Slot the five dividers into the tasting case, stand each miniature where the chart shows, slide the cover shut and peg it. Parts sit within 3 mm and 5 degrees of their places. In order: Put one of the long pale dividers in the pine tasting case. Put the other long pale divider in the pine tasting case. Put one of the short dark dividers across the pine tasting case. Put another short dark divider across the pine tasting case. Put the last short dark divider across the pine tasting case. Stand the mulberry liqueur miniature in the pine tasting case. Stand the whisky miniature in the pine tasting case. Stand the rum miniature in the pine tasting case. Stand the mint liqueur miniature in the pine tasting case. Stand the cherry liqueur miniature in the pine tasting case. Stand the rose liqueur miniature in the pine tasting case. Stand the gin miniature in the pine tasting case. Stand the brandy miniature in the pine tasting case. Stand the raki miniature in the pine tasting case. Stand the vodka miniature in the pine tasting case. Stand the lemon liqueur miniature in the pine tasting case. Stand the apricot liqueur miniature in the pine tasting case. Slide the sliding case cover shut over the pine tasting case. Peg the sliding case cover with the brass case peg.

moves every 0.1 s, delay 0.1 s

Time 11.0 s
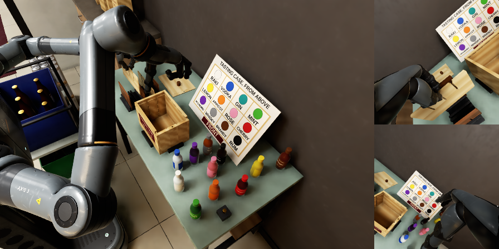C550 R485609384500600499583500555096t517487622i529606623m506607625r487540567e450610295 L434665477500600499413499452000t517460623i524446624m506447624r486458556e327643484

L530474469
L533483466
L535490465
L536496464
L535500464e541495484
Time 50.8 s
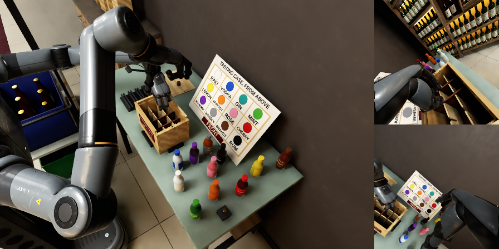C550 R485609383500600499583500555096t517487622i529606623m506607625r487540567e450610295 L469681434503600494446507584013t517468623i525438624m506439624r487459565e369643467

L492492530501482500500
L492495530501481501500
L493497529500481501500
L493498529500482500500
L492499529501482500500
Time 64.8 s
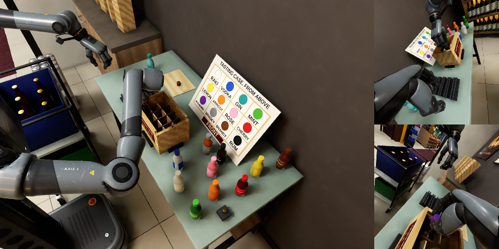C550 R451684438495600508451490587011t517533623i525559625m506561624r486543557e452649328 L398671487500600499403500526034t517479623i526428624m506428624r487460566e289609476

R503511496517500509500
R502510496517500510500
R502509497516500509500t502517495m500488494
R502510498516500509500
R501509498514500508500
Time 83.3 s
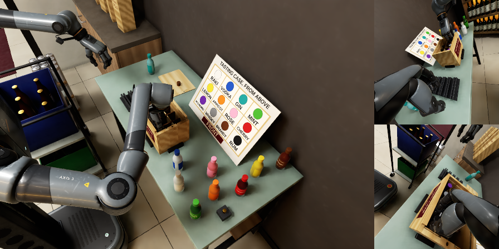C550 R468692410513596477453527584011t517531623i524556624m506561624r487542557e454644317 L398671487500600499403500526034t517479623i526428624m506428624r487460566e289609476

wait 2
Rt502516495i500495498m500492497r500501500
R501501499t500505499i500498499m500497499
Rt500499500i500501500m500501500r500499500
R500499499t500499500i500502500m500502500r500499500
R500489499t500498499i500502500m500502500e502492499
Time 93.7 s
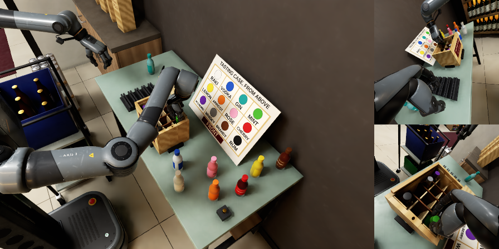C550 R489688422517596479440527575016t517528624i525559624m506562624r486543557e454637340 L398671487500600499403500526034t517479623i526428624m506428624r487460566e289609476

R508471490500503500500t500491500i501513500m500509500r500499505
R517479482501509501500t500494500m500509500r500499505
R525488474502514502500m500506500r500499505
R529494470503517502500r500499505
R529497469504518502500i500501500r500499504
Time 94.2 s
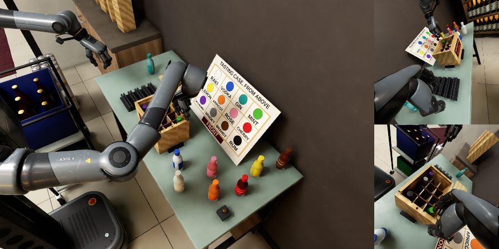C550 R498678411511597479455524586034t517521624i526571624m506572624r487541564e456634330 L398671487500600499403500526034t517479623i526428624m506428624r487460566e289609476

R528499470504518502500r500499503
R527500471503518501500e502498477
R527501471503518501500e500498476
R528501471504518501500e499499477
R528502470504518500500
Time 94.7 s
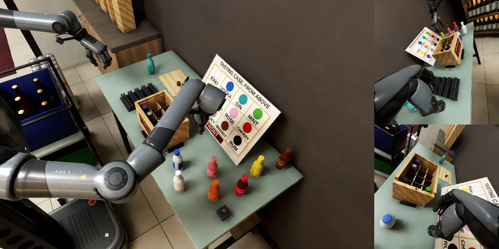C550 R513678395502599484487517598035t517521624i526572624m506572624r487540566e456634317 L398671487500600499403500526034t517479623i526428624m506428624r487460566e289609476

R528501470503518500500
R527502470503518500500
R527502471504519499500
R527503471504518499500
R527503470503518499500
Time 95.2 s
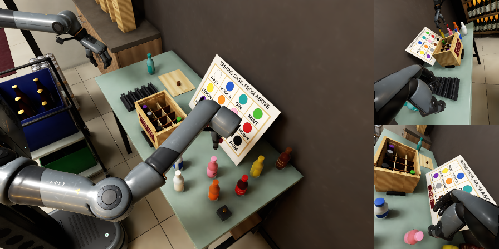C550 R528680378498600490521510597035t517521624i526572624m506572624r487540566e455635307 L398671487500600499403500526034t517479623i526428624m506428624r487460566e289609476

R527502470503518499500
R527503471504518498500
R527504471503518498500
R526505471503518498500e498499491
R526505471503517498500e498499493
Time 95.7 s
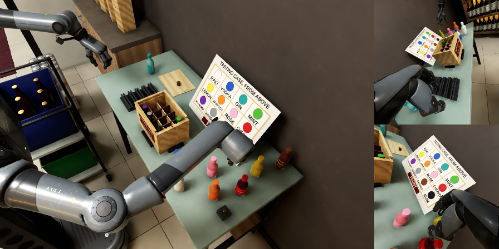C550 R542681362499600497553503585035t517521624i526572624m506572624r487540566e453635302 L398671487500600499403500526034t517479623i526428624m506428624r487460566e289609476

R524507473502514498500e498501497
R516511482501509499500e499503501
R509513491500504499500
R504508497500501499500
R501502499
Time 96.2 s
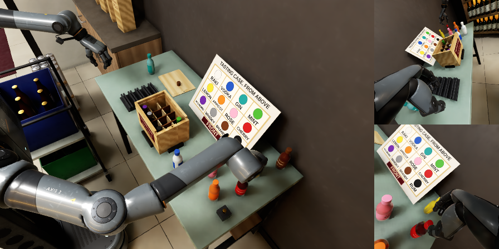C550 R550686354500600500565500576035t517521624i526572624m506572624r487540566e453636302 L398671487500600499403500526034t517479623i526428624m506428624r487460566e289609476

hold
hold
R498508499
R496516498t500503500i500498500m500498500
R497518498t500506500i500496500m500495500
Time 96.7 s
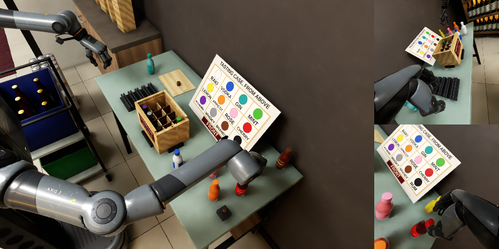C550 R549690353501600500565500576034t517521624i526571624m506572624r487540566e452638301 L398671487500600499403500526034t517479623i526428624m506428624r487460566e289609476

R499514499
R500508500t500505500i500496500m500495500
Rt500504500i500496500m500495500
Rt500504500m500495500
R499500500t500504500i500496500m500495500
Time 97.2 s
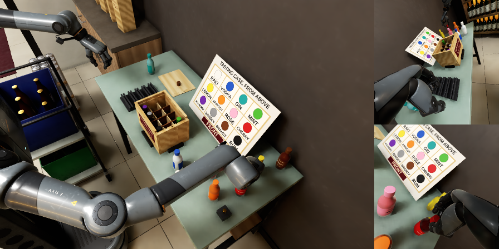C550 R549694353501600500565500576019t517529624i525565624m506564624r487540566e452640301 L398671487500600499403500526034t517479623i526428624m506428624r487460566e289609476

Rt500505500i500496500m500495500
Rt500499500i500496500m500501500
Rt500499500i500496501m500501500
Ri500496500
Ri499495500
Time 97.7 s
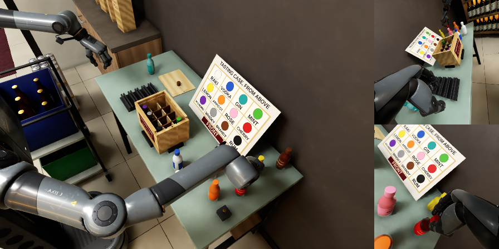C550 R549694353501600500565500576016t517529624i525560625m506563625r487540566e452640301 L398671487500600499403500526034t517479623i526428624m506428624r487460566e289609476

Rt500504499i500497499m500498499
R500498500t501510497i500496498m500496498r500500498
R500488500t501512497i500496498m500495498r500500497
R499475501500501500500t501511497i500495498r500500497
R496462503500502499500t501512497i500494498m500494498r500500497
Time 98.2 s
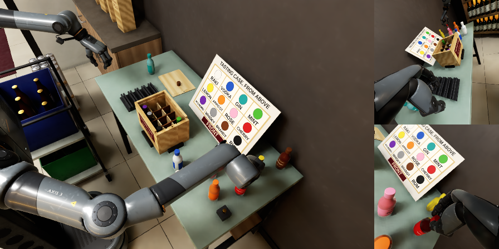C550 R549689353500600500566500575012t517532623i524558624m506562624r487540564e452638300 L398671487500600499403500526034t517479623i526428624m506428624r487460566e289609476

R491452506500502499500t502514496i499493498m500493497r500500497
R485450512500503500500t502516495i499492497m500492497r500500497e497480486
R480454518500503500500t502517494i499491497m500491496r500500497e497480487
R474461523501503500500t502519493i499490496m500490495
R470465526501504501500m500490496r500501498
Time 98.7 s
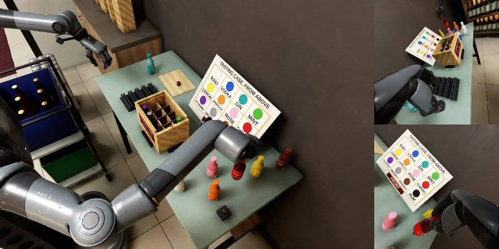C550 R540665361502600500570499572010t517533623i524557624m506562624r487540559e450628292 L398671487500600499403500526034t517479623i526428624m506428624r487460566e289609476

R467471529500504501500r500501498
R465476531500504500500
R463481533500504500500
R462484534501503500500r500501499
R462486534501503500500
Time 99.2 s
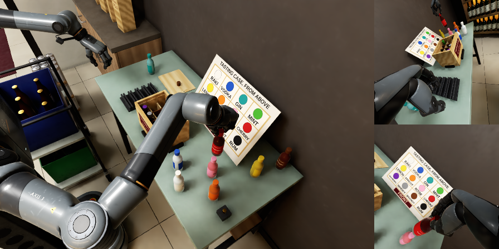C550 R521653379502600500575498566010t516533623i524557624m506562624r487542557e450625291 L398671487500600499403500526034t517479623i526428624m506428624r487460566e289609476

R461487534500504501500e504497510
R461488534500504501500e506497514
R461489534500504500500e507499517
R461490535500503500500e507502521
R461491535500503500500e508501525
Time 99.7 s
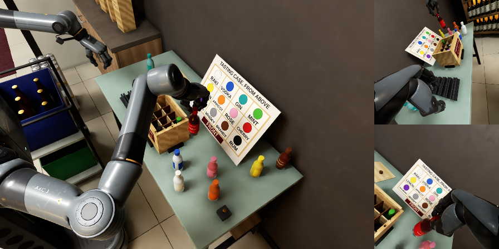C550 R500647398502600501580498560010t516533623i524557624m506562624r487542557e453625299 L398671487500600499403500526034t517479623i526428624m506428624r487460566e289609476

R461495535500504500500e507502527
R461499534500504500500e506502528
R464508532500503500500
R469517527501503500500i499491497m500489495r500501500
R480529517
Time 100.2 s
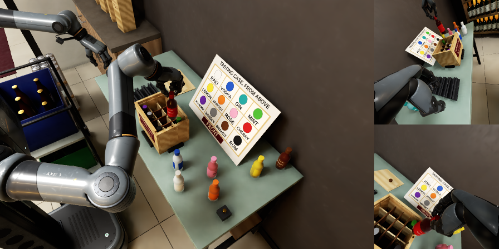C550 R480649416503600501584497554010t516533623i524557624m506562624r486542557e456627314 L398671487500600499403500526034t517479623i526428624m506428624r487460566e289609476

R492535507500502500500
R499532501
R500523500
R500512499
hold
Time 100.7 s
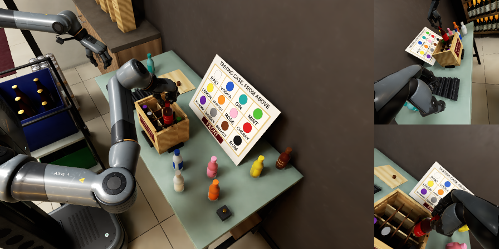C550 R479664418503600501585497553010t516533623i524557624m506562624r486543557e456634314 L398671487500600499403500526034t517479623i526428624m506428624r487460566e289609476

hold
hold
R501500497
R503503495
R502506495
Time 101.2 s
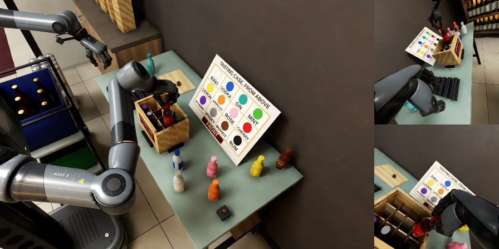C550 R479665417503600501585497553010t516533623i524557624m506562624r486543557e456634313 L398671487500600499403500526034t517479623i526428624m506428624r487460566e289609476

R501509497
R500514498
R499518500e499505497
R499525500e499506499
R499533500
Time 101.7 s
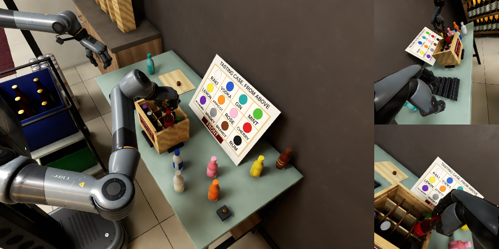C550 R479674416503600501585497553010t516533623i524557624m506562624r486543557e455637311 L398671487500600499403500526034t517479623i526428624m506428624r487460566e289609476

R499536500500500501500
R499534501500500502500
R500526501
R499518500499500501500
R500512500
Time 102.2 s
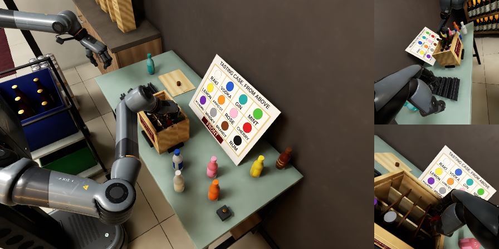C550 R479690416500600500585500553010t516533623i524557624m506562624r486543557e453644312 L398671487500600499403500526034t517479623i526428624m506428624r487460566e289609476

R500509500
R500505500
R500503499
hold
hold
Rt502514496i500494498m500491496
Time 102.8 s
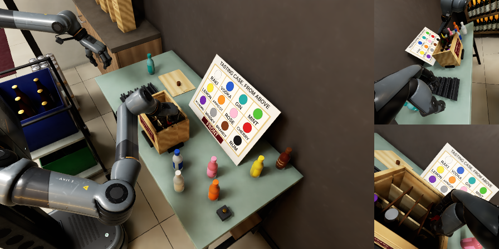C550 R479692416501600500585499553010t516533623i524556624m506562624r486543557e453645312 L398671487500600499403500526034t517479623i526428624m506428624r487460566e289609476

R500502499t501505499i500498499m500497499
Rt500499500i500501500m500501500
R500500500t500499500i500501500m500502500
R500491500t500499500i500502500m500502500
R501480499t500501500i500501500m500501500
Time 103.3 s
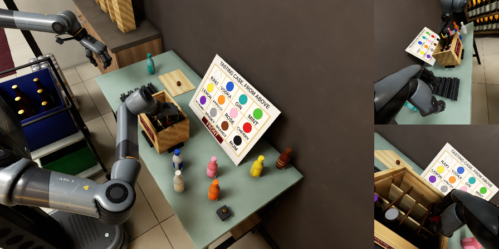C550 R479691416500600500585500553014t516530623i525558624m506564624r486543557e453645312 L398671487500600499403500526034t517479623i526428624m506428624r487460566e289609476

R505476495t500498499i500503500m500503500e503486496
R510479490t500492500i501512500m500509500r500498504e502486491
R520487480t500491500i501513500m500508500r500497506e500487483
R531493470m500504500r500498507
R538497464m500501500r500499505
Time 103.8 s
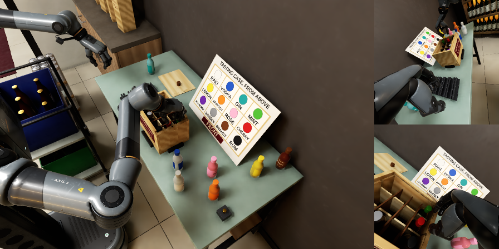C550 R487682408500600500585500553032t516523623i526571624m506572624r487540562e453638304 L398671487500600499403500526034t517479623i526428624m506428624r487460566e289609476

R539499462r500500504
R539500462
R539500462
R540501462500501499500e493488480
R540502463
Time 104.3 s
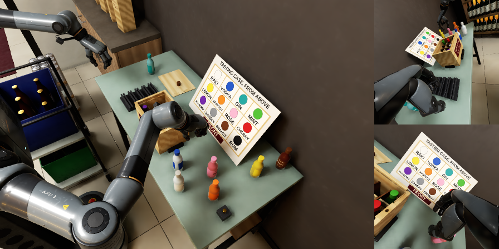C550 R509682387500600500585500553034t516522623i526572624m506572624r487540566e449632291 L398671487500600499403500526034t517479623i526428624m506428624r487460566e289609476

R537504465
R531506469
R521509480
R511512490
R503509497
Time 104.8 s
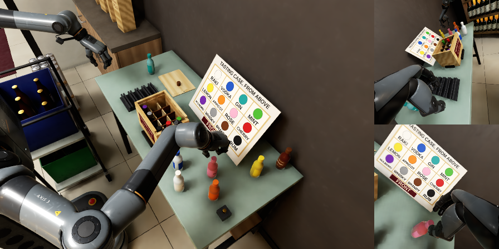C550 R523686373500600500585500553034t516522623i526572624m506572624r487540566e448632288 L398671487500600499403500526034t517479623i526428624m506428624r487460566e289609476

hold
hold
hold
R500508499
R501515499t500502500i500498500m500498500
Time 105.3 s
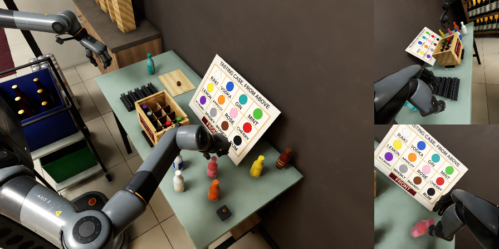C550 R523688373501600500585499552034t516522623i526572624m506572624r487540566e448633288 L398671487500600499403500526034t517479623i526428624m506428624r487460566e289609476

R500517499499500500500t500504500i500496500m500496500
R500515500t500504500m500496500
R500509500t500504500i500496500m500496500
Rt500503500i500496500m500496500
Rt500503500i500496500m500496500
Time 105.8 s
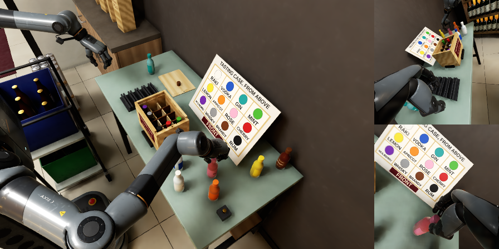C550 R523694373501600499585500553022t517527623i525566624m506566624r487540566e448635288 L398671487500600499403500526034t517479623i526428624m506428624r487460566e289609476

Rt500503500i500496500m500496500
Rt500503500i500496500m500496500
Rt500503500i500496500m500496500
Rt500504500i500496500m500495500
Rt500499500i500496500m500501500
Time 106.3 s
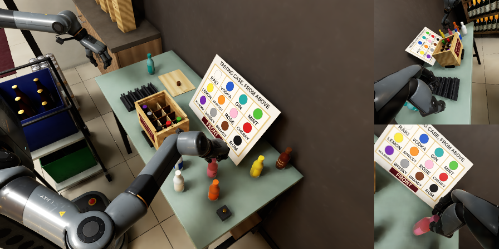C550 R523694373501600499585500553015t517530624i525561625m506561625r487540566e448635288 L398671487500600499403500526034t517479623i526428624m506428624r487460566e289609476

Rt501504499i500499500m500498499
Rt501512496i500496498m500495497r500500498
R500498500t502516496i500495498m500493497r500500497
R499489501t501514496
R498476502i500494498m500493497r500500497
R494463506t501514496i499492498m500492497r500500497
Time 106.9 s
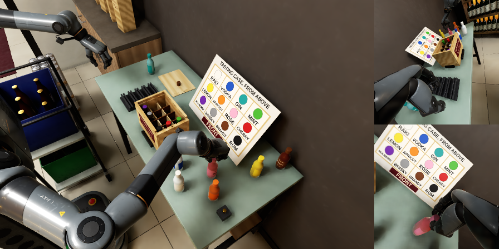C550 R523691373501600499585500552012t517532623i525560624m506561624r487540563e448633288 L398671487500600499403500526034t517479623i526428624m506428624r487460566e289609476

R489456511t502516495i499491497m500491496e500481498
R482456517500499499500t502519494i499491497m500490496r500500497
R477461523
R473466528500500500500r500501497
R470471531
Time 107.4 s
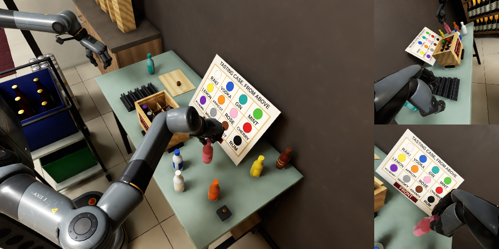C550 R514670382502600499585499553011t517532623i525560624m506561624r487540559e449626290 L398671487500600499403500526034t517479623i526428624m506428624r487460566e289609476

R468475532
R468478533501500500500r500501499
R467481535
R466483535e509499527
R465484535e508496528
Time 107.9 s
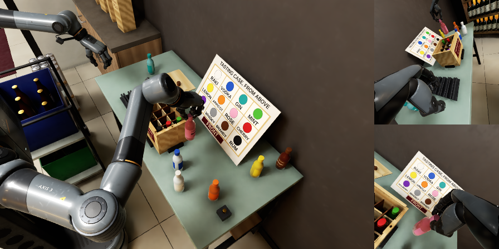C550 R497658400502600500585498553011t516532623i525560624m506561624r487542557e454626301 L398671487500600499403500526034t517479623i526428624m506428624r487460566e289609476

R465486535
R465488536500500499500
R466490535
R469496531
R475504525
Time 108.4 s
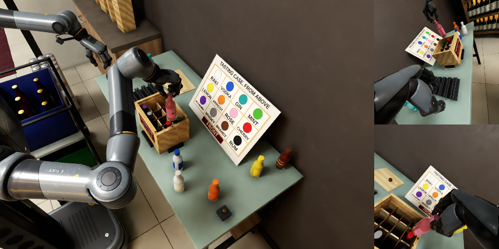C550 R479651420503600500585497553011t516532623i525560624m506561624r487542557e457626319 L398671487500600499403500526034t517479623i526428624m506428624r487460566e289609476

R486517515
R495526506e499510503
R499526500e499510496
R500520499e499509496
R500511499e500503497
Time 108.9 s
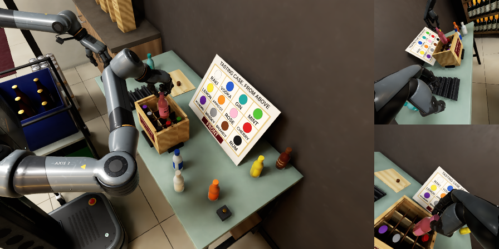C550 R474662426503600500585497553011t516532623i525560624m506561624r487542557e457631322 L398671487500600499403500526034t517479623i526428624m506428624r487460566e289609476

Re500501498
R499499500
hold
hold
R500502499
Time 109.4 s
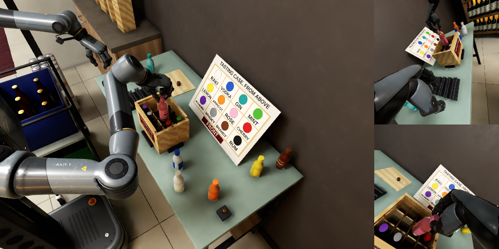C550 R473664426503600500585497553011t516532623i525560624m506561624r487542557e457631322 L398671487500600499403500526034t517479623i526428624m506428624r487460566e289609476

R499506498
R498509498
R499512499
R500515500
R501520500
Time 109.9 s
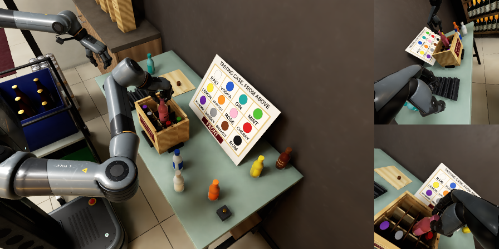C550 R473669425503600500585497553011t516532623i525560624m506561624r487542557e456634321 L398671487500600499403500526034t517479623i526428624m506428624r487460566e289609476

R500527500
R500534500e498512498
R501535500500500501500
R501531500500500502500
R500523500
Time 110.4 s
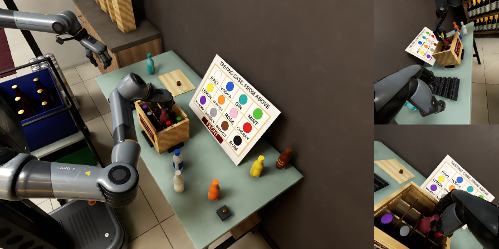C550 R473686425502600500585499553011t516532623i525560624m506561624r487542557e455641320 L398671487500600499403500526034t517479623i526428624m506428624r487460566e289609476

R500514500500500501500
R499510500
R500508500
R500505499
hold
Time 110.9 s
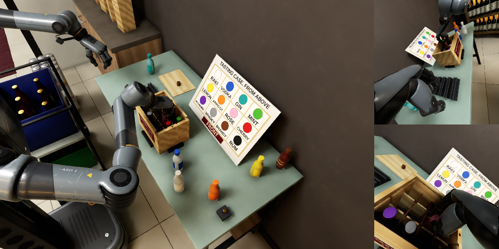C550 R473692426501600500585499553011t516532623i525560624m506561624r487542557e454644321 L397670487500600499403500526034t517479623i526428624m506428624r487460566e289609476

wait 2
Rt501509497i500495498m500495498
R501503499t500501500i500500501m500499500
Rt500499500i500501500m500501500
R501501499t500499500i500502500m500502500
R500492499t500499500i500502500m500503500
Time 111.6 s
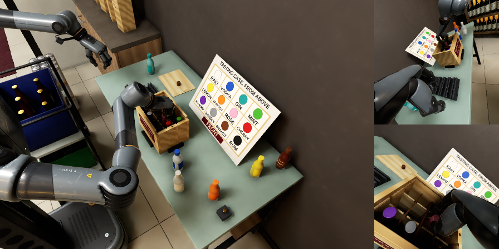C550 R473692425500600500585500553015t516530623i525561625m506562624r487542557e454644321 L398671487500600499403500526034t517479623i526428624m506428624r487460566e289609476

R500480498t500501500i500500499m500499500
R501470493t500496500i501506500m500505500r500500501e504483494
R501467486t500492500i501510500m500509500r500499505
R503472471r500498506
R506479458r500498506
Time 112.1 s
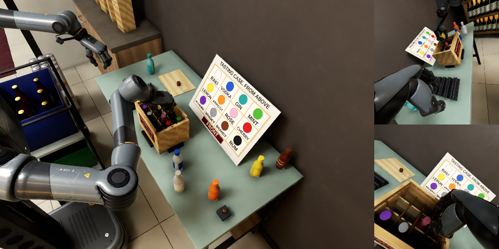C550 R474679421500600500585499553028t516525624i526569624m506570624r487541560e455637314 L398671487500600499403500526034t517479623i526428624m506428624r487460566e289609476

R508485450r500499505
R508488448
R507490448e484476450
R507492448499500500500e479472450
R507493448r500500501e473469453
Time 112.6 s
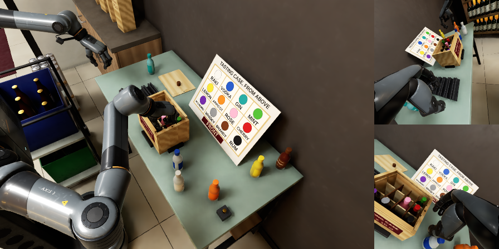C550 R477672393501600500585499553034t516522623i526572624m506572625r487540566e447625286 L398671487500600499403500526034t517479623i526428624m506428624r487460566e289609476

R507494448e467462455
R507496450500500500500
R507498454t501500500
R505500465
R503503477
